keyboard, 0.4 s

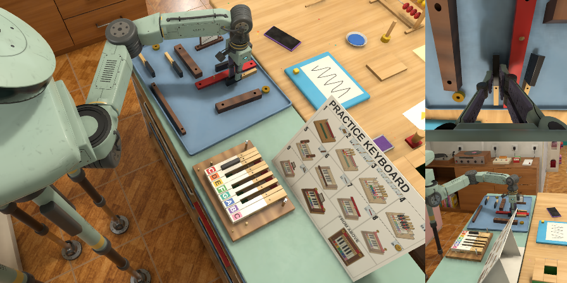R 84 965 859, 0 100 0, -51 0 86, 11. Base. Camera 1012, 0 86 51, 100 0 0

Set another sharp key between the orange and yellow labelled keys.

> a1 r50 s27 x11
